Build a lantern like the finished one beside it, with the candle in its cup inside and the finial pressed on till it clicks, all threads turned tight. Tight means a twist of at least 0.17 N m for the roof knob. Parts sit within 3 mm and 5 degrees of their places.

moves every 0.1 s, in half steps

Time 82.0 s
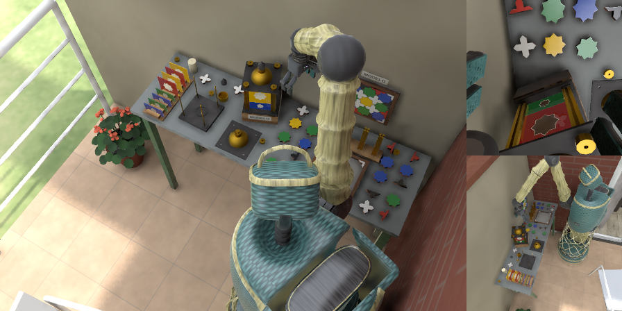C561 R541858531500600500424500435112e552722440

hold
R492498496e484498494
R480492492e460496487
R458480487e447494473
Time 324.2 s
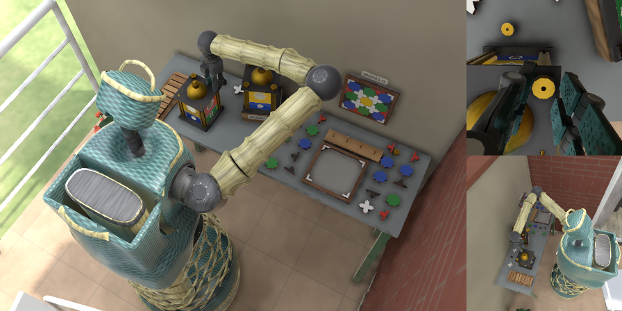C561 R458872548500600500573500432028e554794478

R498502501500394500500
R498504501500394500500e512538509
R500502500500396500500e511536507
R499504498500396500500e511536507
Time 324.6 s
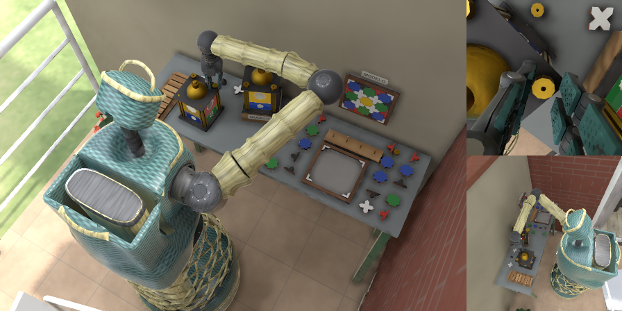C561 R458872548500600500600500505028e556802479

R500512500500396500500e509538508
R500522500500398500489e507540509
R500518500500432500500e505528506
hold
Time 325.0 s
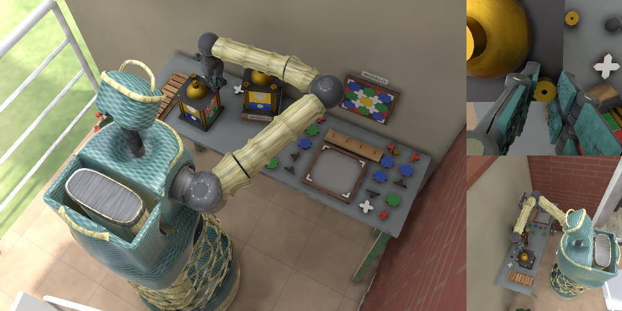C561 R458875548500600500575500566021e558810481

hold
R501506502500506500500
R501506502500540500495
R501506502500582500500e493478498
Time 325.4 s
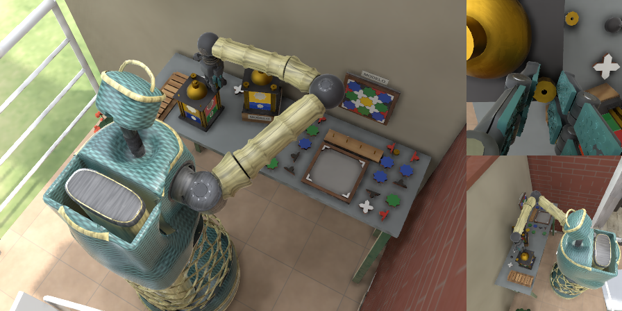C561 R458875548499600500581500558021e558808481

R501506502499602498500e493476498
R501506502499608498500
R501506502500610500500e489466493
R500506500502608499500e491470495
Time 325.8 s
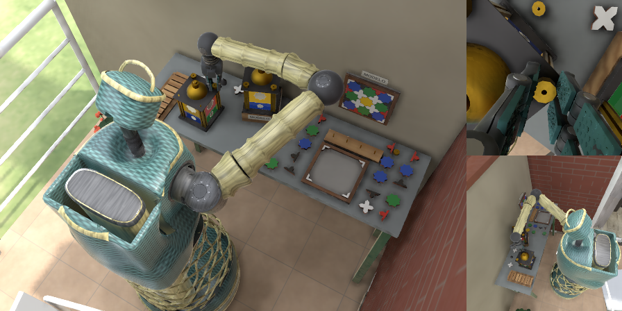C561 R458875548500600500599500486021e556802480

R501506502500608497500
R501506502499608498500e486464495
R501506502500610500500
R500506500500608500500e485464494
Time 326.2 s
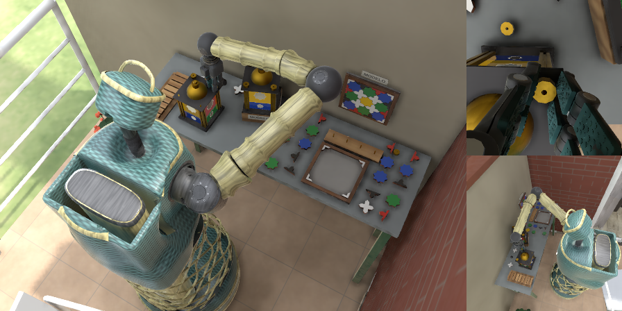C561 R458875548500600500560500420020e554795478

R500506500500608500500e484464495
R500506500499608498500e484464495
R500506500499610498500
R500506500499608498500e478456494
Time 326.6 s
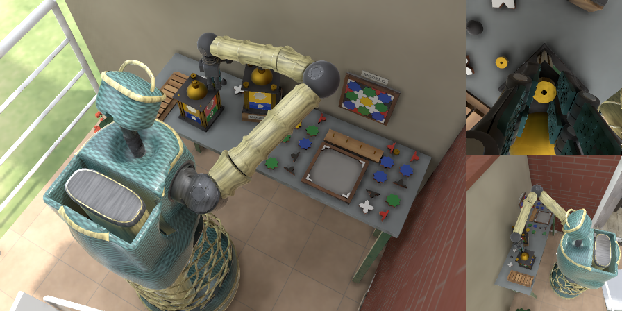C561 R458875548500600500485500401020e550786477

R500506500500610500500
R500506500500610500500e474454493
R500506500499612498500e469454493
R500506500499614498500
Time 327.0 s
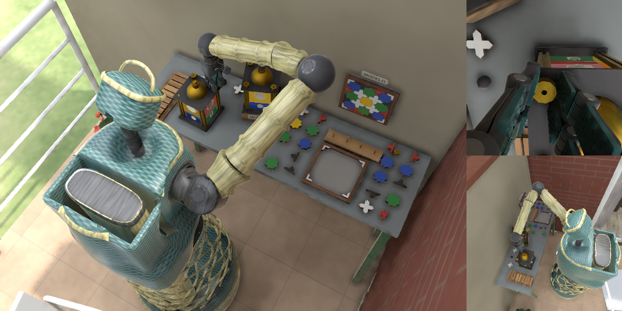C561 R458875548500600500418500442020e545777475

R500504500500614500500e463446491
R500504500500614500500e461448492
R500504500499614498500e455446492
R500504500499614498500
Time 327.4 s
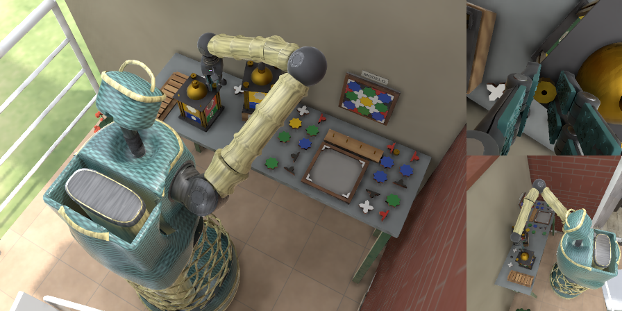C561 R458875548500600500402500522020e536766473

R500504500499612498500e444440490
R500504500499612498500e441442493
R500504500499612498500e435440492
R500504500500610497500
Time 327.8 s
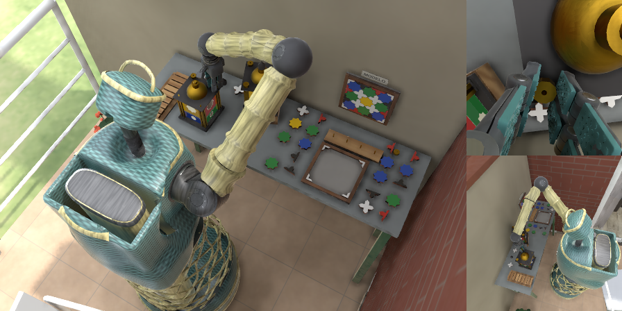C561 R458875548499600500451500587020e524753471

R500504500500610497500e420440492
R500504500499612498500
R500504500499610498500e410448492
R500504500499610498500
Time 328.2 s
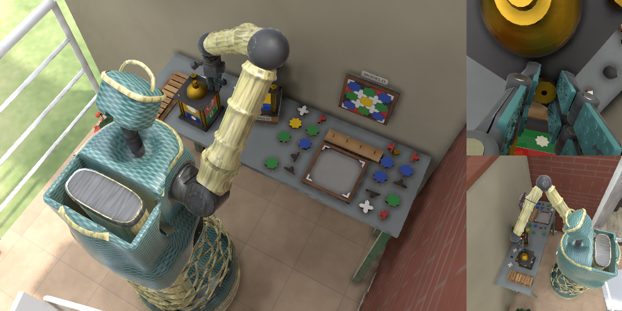C561 R458875548499600500531500595020e507741469

R500504500500606497500e404456494
R500504500500590497500
R500504500499576498500e404466497
R500504500499566498500e379466498
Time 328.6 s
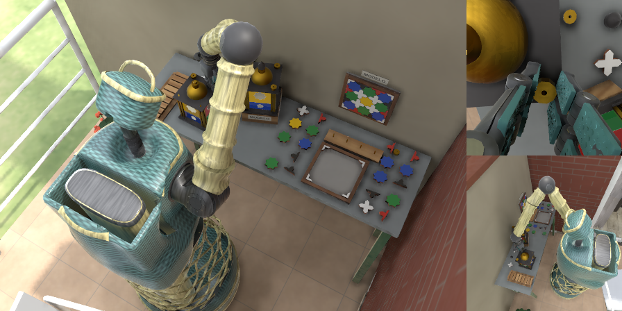C561 R458875548499600500585501553020e488733467

R500504500500540497500e408476499
hold
hold
R502502499500498500510
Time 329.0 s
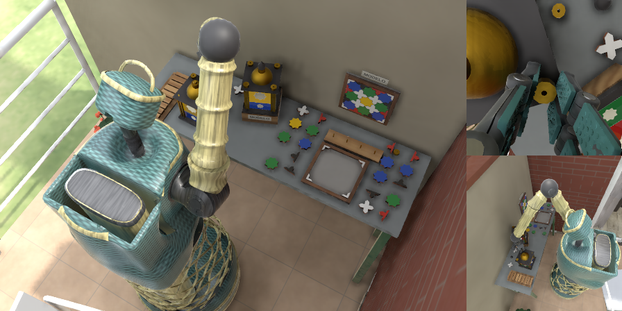C561 R458875548500600500593500537020e476730467

R500502500500498500508
hold
R500502500
hold
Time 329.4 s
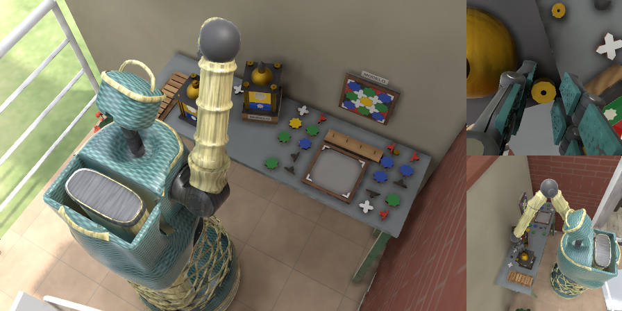C561 R458875548500600500593500537028e476730467

R500496500500470500500
R500484500500426500500
R500484500500398500500e596520493
R500494500500390500500e608534502
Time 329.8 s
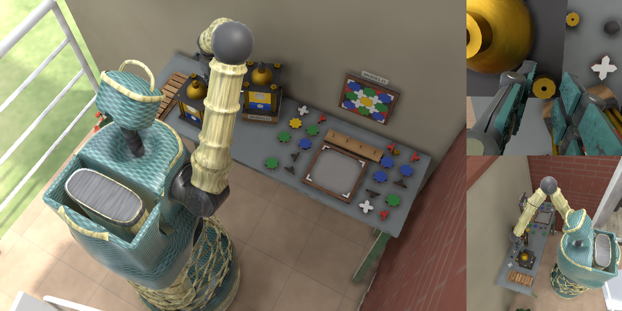C561 R458872548500600500567500575028e488732466

R501502502500388500500
R498504501500390500500e599546509
R497502500500390500500
R500502500500390500500e591556510
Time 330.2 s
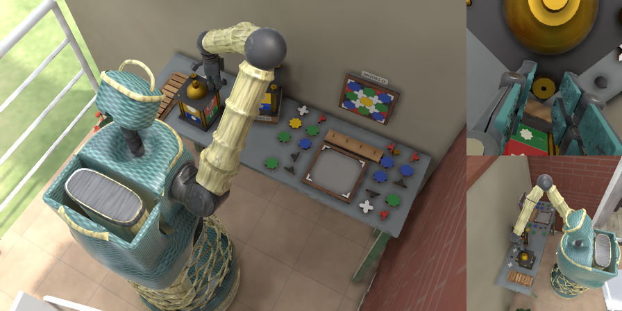C561 R458872548500600500500500600028e509742467

R500502500498388501500
R500502500498390501500e580560511
R498502501500390500500e571560513
R498502501500390500500e565562512
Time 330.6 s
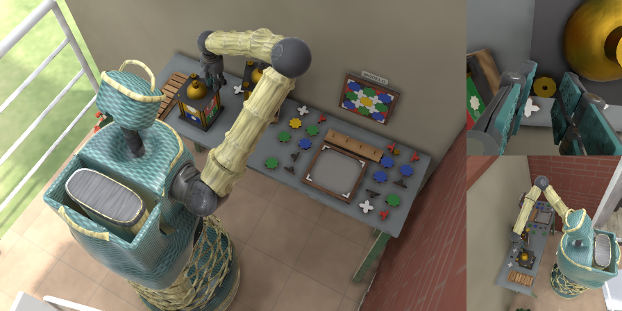C561 R458872548500600500419500559028e527755470

R500502500500390500500
R500502500500390500500e553558512
R499502498500388500500
R499504498500390500500e544558514
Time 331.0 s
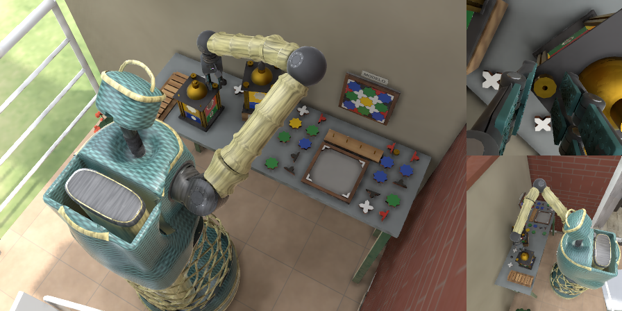C561 R458872548500600500400500491028e538767472

R497504500500390500500
R498502501500390500500e535556513
R498502501500390500500
R500504500500392500500e529550511
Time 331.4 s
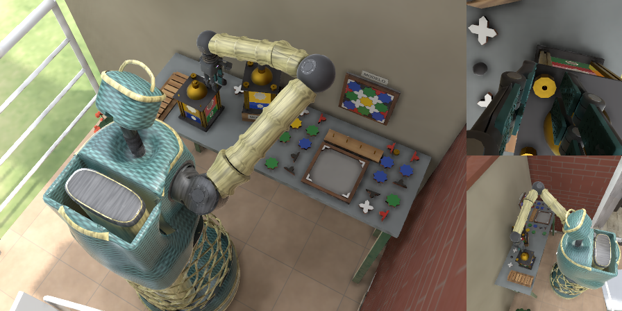C561 R458872548500600500440500420028e546778475

R500502500500394500500
R500502500500394500500e523546510
R497502500500394500500
R500502500500394500500e517544509
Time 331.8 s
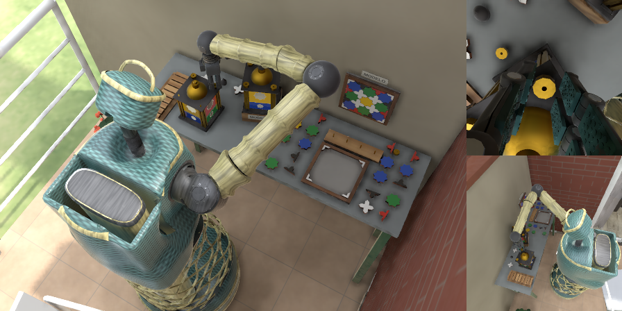C561 R458872548500600500525500403028e551788477

R500502500500396500500e517544509
R500502500500394500500e515542509
R498502501500394500500e512536509
R497502500500394500500e512536509
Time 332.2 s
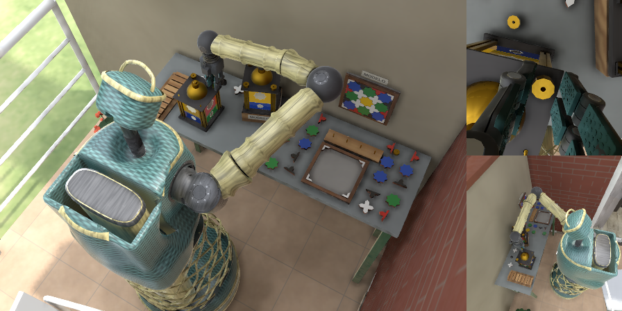C561 R458872548500600500586500450028e555797478

R499502498500394500500e512538509
R500504500500396500500
R500506500500396500500e509536508
R500512500500394500500
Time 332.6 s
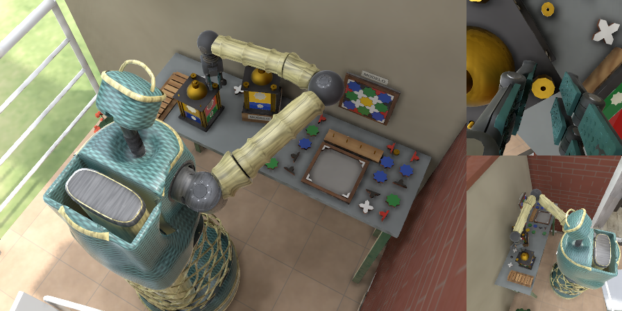C561 R458873548500600500597500526028e557804480

R500522500500398500489e507540509
R500518500500434500500e505528506
R500508500500476500500e502514503
hold
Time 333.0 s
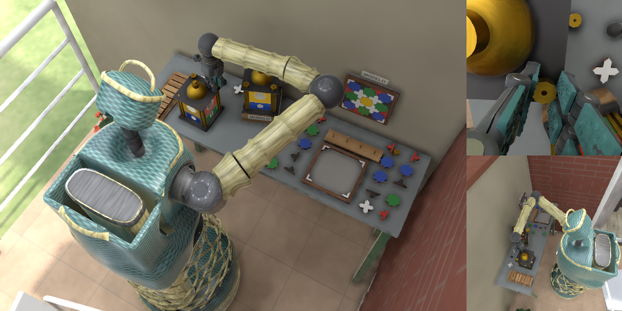C561 R458875548500600500573500569021e558810481

R501504502502506499500
R500504500502540499495
R501504502500582500500e494474495
R501504502500604500500e492474496
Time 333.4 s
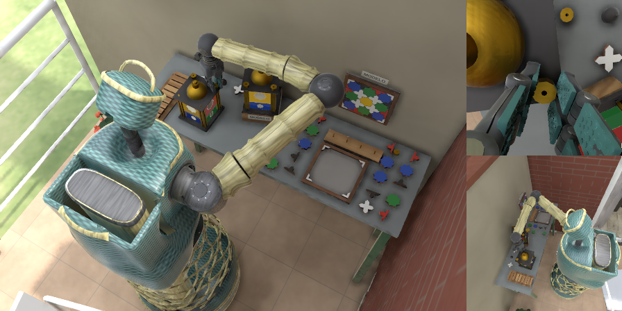C561 R458875548500600500589500545021e557807481

R501504502500606500500
R501504502500608500500e489468496
R500502500499608498500
R501502502499608498500e488464494
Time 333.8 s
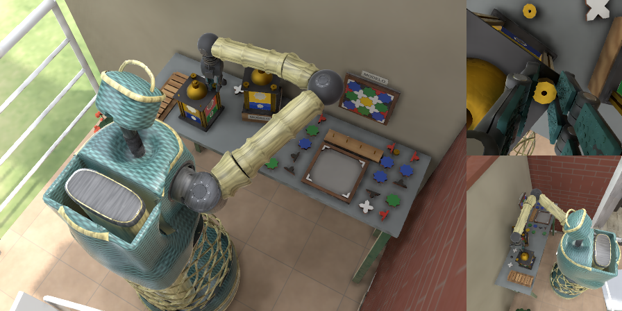C561 R458875548500600500595500468021e556801479

R500502500499608498500e488466494
R500502500500608500500
R500502500499606498500e484460495
R500502500499608498500e484462495
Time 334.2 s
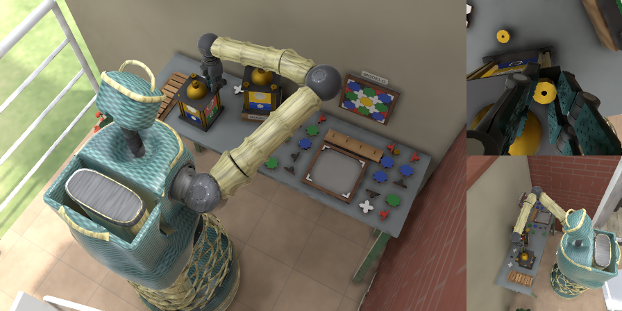C561 R458875548500600500543500410021e553793478

R500502500499606498500e482460494
R500502500500606500500e479458493
R500502500500606500500e479458493
R500502500499606498500e477456493
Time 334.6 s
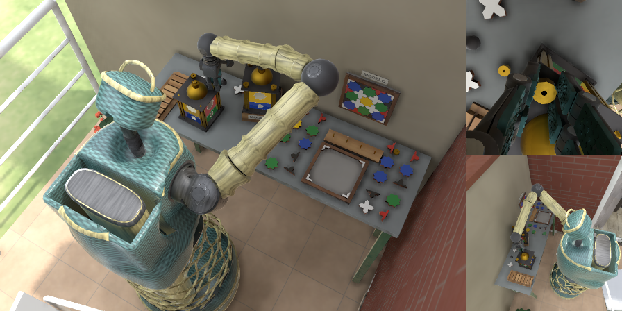C561 R458875548500600500466500406021e549784476

R500502500499606498500
R500502500500608500500e471454492
R500502500500608500500
R500502500499610498500e464450493
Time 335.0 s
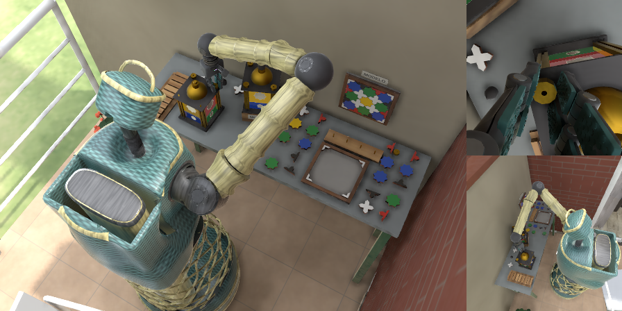C561 R458875548500600500409500459021e543774474

R500502500499610498500e461450492
R500502500499612498500e455446492
R500502500499612498500e450442491
R500502500500612497500e445440492
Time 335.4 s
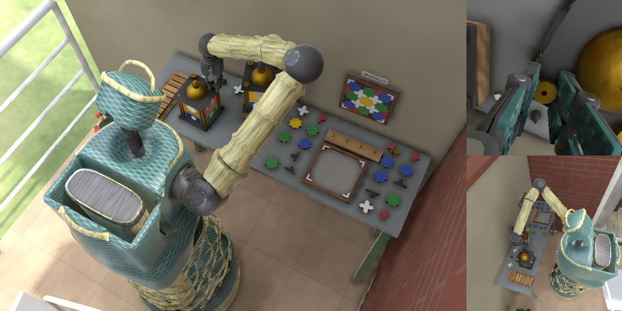C561 R458875548499600500408500540021e534763472

R500502500500610497500
R500502500499610498500e433440492
R500502500499612498500
R500502500499612498500e421442490
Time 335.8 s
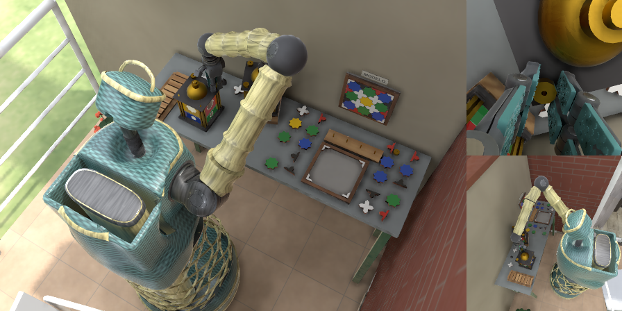C561 R458875548500600500468500595021e520750470

R500502500499612498500
R500502500499610498500e413446492
R500502500500610497500e408450493
R500502500500606497500
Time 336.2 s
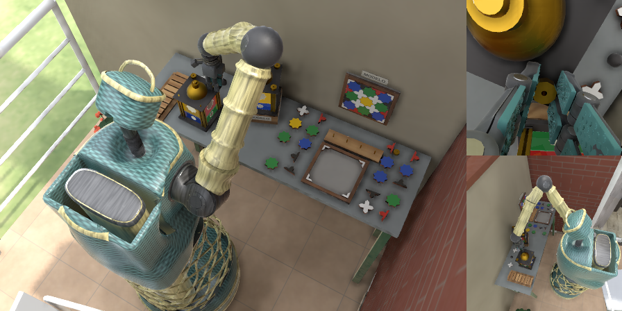C561 R458875548499600500539501592021e502739469

R500502500500594497500e409462495
R500502500500580497500e404466497
R500502500499570498500e375464496
R500502500500544500500e401476496
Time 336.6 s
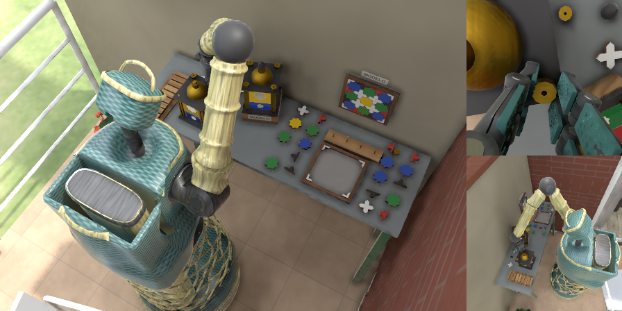C561 R458876548499600500590501544022e481731468

R500502500500518497500
hold
hold
R500502500500500500510
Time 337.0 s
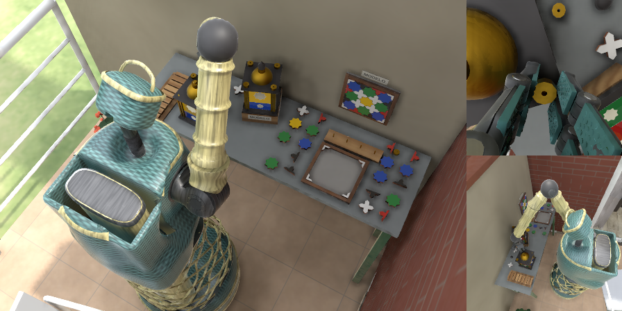C561 R458876548500600500593500536021e475730468

R500502500500498500506
hold
hold
R500500500500492500500
